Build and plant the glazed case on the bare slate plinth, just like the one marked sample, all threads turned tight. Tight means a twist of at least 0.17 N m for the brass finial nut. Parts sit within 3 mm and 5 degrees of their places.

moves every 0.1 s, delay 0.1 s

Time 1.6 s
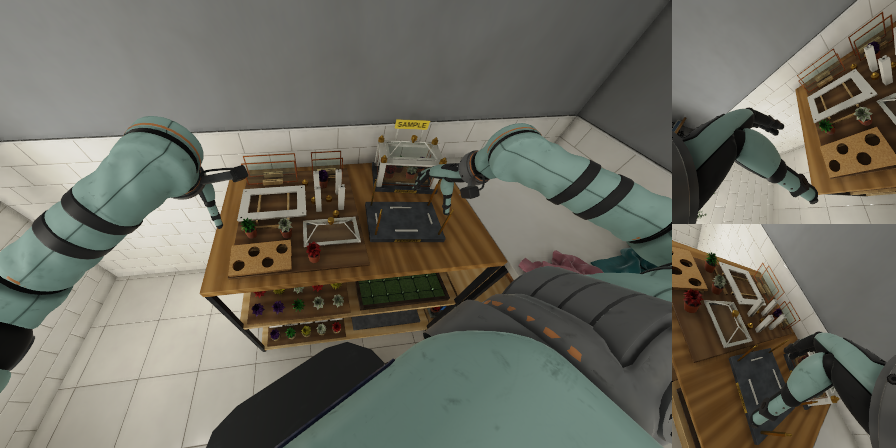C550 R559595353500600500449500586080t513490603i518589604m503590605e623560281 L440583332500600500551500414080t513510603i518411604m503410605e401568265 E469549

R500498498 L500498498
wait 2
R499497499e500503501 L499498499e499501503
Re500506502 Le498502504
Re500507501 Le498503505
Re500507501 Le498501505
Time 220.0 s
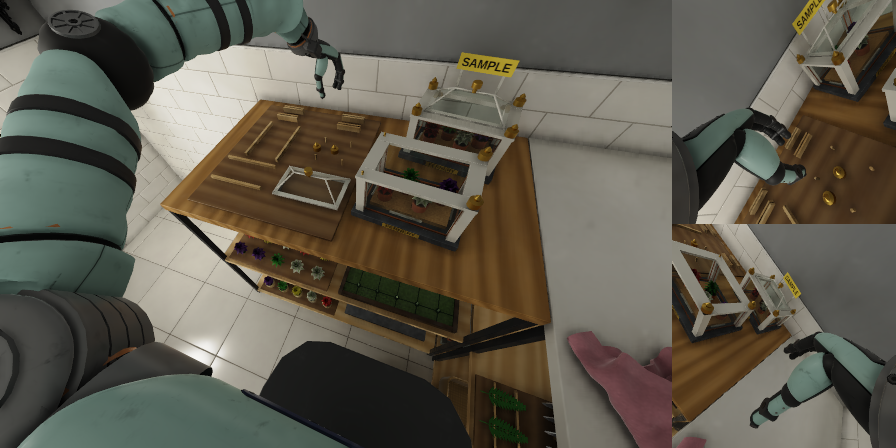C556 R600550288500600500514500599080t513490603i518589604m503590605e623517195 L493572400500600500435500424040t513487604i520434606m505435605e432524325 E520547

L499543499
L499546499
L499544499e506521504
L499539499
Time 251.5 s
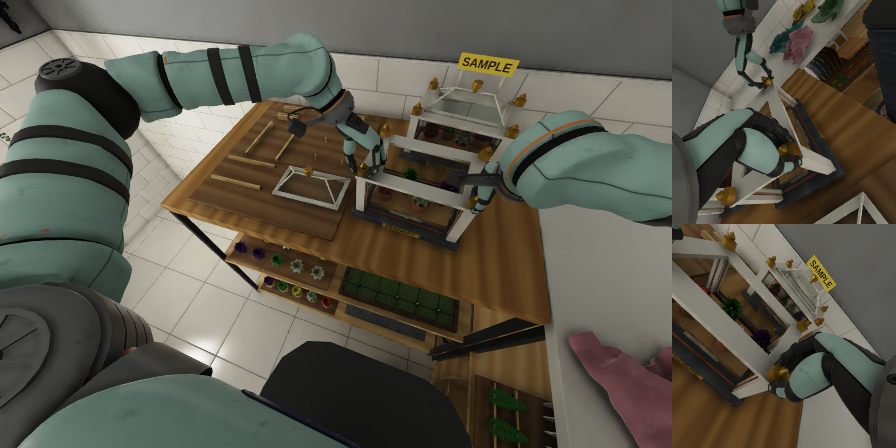C556 R559584318499600500553501585016t511525604i518555605m503553604e615542260 L509584342499600500408499540017t514475604i520446605m505445605e421533323 E520547

R500497500500490499500t500501500i500499500m500500501e505514496 L500498499500490500500t500499500i500501500m500501500
R500498499500458499500t501500500i500502500m500501500 L501498499501457501500t500501500i500499500m500499500
R500498498500447500500t501500500i501502500m500502500 L501498499501447500500t500502500i500498500m500499500e478473488
R500498499500446500500t500499500i500502500m500503500 L500498499501446499500t500502500i500498500m500498500
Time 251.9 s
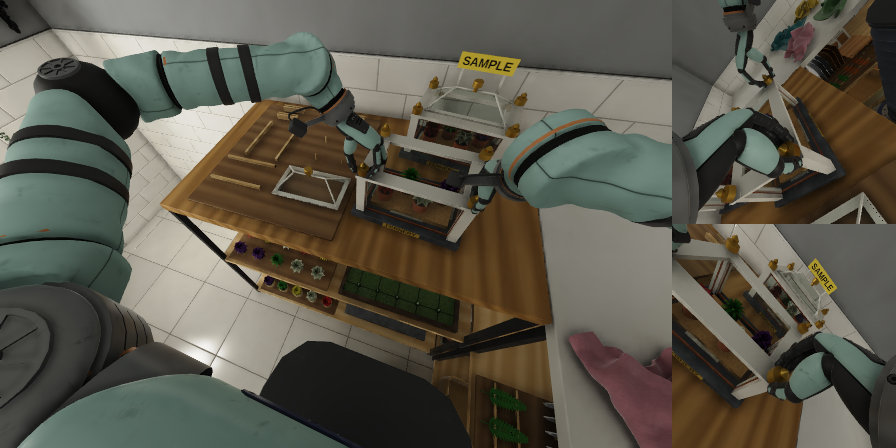C556 R559583318500600499532501595020t511523605i518557605m503555605e614543260 L509584342499600500402499518020t514476605i520444605m505444605e421533323 E520547

R500499499501448500500t500498500i500502500m500503500 L499498499500448499500t501502500i500498500
R501499500501449500500 L499498498500450499500m500500499
R501499501501449500500i500501500m500500499 L501498498500450499500i499500500
R500499500500448501500t501498500m500501500e496518501 L501498499501448499500m500501500
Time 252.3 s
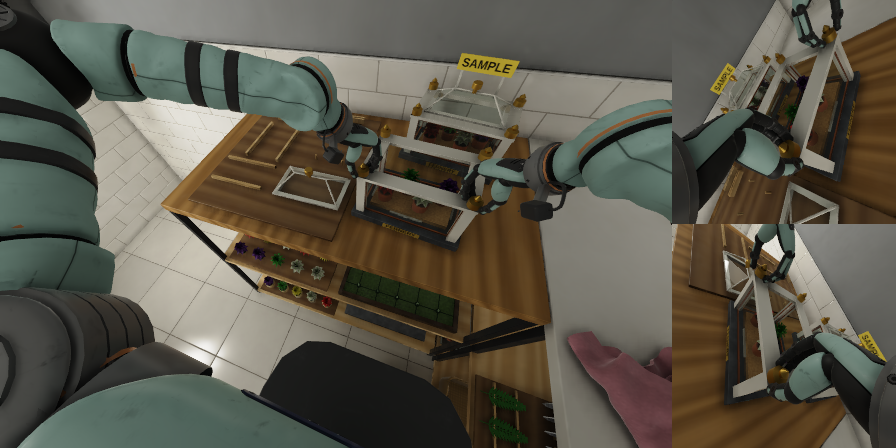C556 R559584318501600499455501589024t511522605i518559605m503558605e621554249 L509584342499600499418499443024t515478605i520442605m505442605e419520320 E520547

R500499500500447501500 L501498500501447500500i500501500
R500499499500447500500t501504500i499496500m500498501 L501497500501446500500t498496500i500502500m501501501
R499498499500446500500t501506500i499495500m500496500 L500497499502445500500t498495500i501504500m500504500
R499498500500451500500i499495500m500495500 L500497499502451501500i500504500m500504500
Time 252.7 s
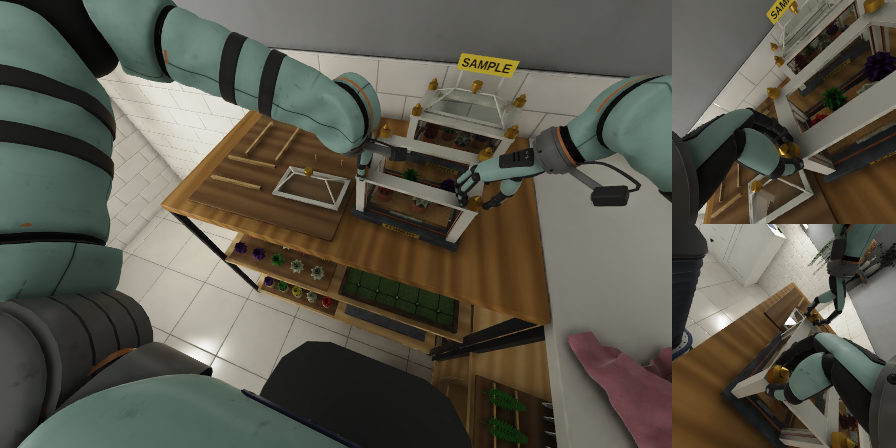C556 R559584318501600500404501529023t512522605i518558606m503557605e618560252 L510584342501600498486499401022t514478605i520443605m505443605e433513321 E520547

R499498500500471500500t500501500i500498500m500500499 L500497499501471501500t500498499i500499500m500501500
Rt499505498i500496498m500500499 L499498499501490501500t502493498i499500499m500501499
Rt499510497i500493498m500499499 Lt503489497i499502499m500503498
Rt499511497i500493498m500498500 L499498499501500500500i500504499
